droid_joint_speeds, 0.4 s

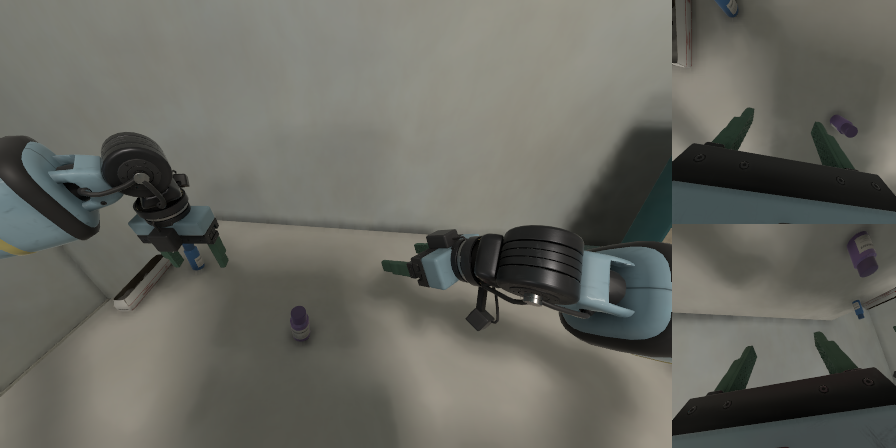R joints 97 54 -64 130 -130 62 45, 532 -136 220, 68 45 -58, -55 84 0, 81. L joints 126 51 -87 103 -89 93 -128, 533 271 210, 14 0 -99, 0 -100 0, 81. Torso joints 399. Base. Head 0 34. Camera 205 0 521, 83 0 -57, 0 -100 0

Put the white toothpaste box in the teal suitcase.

[0.00, 0.00, 0.00, 0.00, 0.00, 0.00, 0.00, 0.26, 0.00, 0.00, 0.00, 0.00, 0.00, 0.00, 0.00, 0.27, 0.000, 0.017, 0.155, 0.015, 0.00, 0.00]
